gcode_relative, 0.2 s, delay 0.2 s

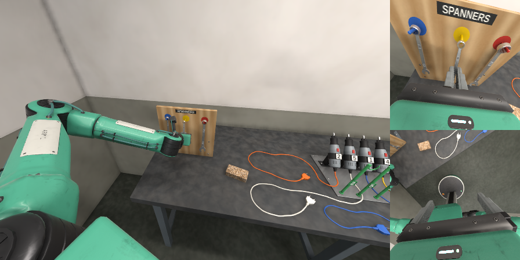R 396 -151 656, 0 0 -100, 0 -100 0, 110. L 630 389 205, 85 30 -43, 33 -94 0, 7. Base. Head 29 35. Camera 132 44 658, 72 40 -58, 48 -87 0

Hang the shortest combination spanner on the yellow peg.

T2 G91 G1 X9.3 Y3.0 Z-1.3 A0.1 B-1.3 C0.0 S0.0
